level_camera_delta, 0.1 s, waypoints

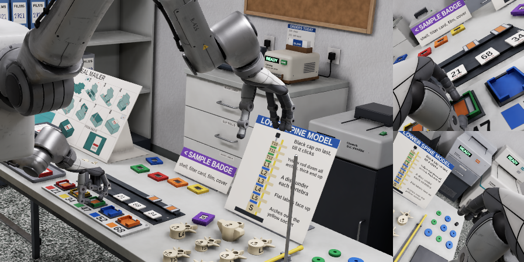R 153 381 1308, 0 100 0, 77 0 64, 104, tips 9 -10 133, 25 112 135, 7 113 135, -11 113 131. L -266 765 1762, 14 99 -6, -74 7 -67, 15, tips 16 -29 123, 18 -72 124, 7 -49 67, -11 -46 60. Base. Camera 782, 1 29 96, 100 -5 0

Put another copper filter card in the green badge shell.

R501500500500500500500 L500497500500500500504t499504500i499496500m500501505r500502504 B500500500
